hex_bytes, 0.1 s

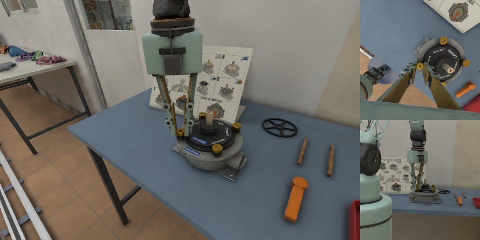R -16 282 403, 0 100 0, 100 0 -8, 22. Base. Camera 406, -3 54 84, 100 6 0

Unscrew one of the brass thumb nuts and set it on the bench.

8008008007F47F2612EE0800800800
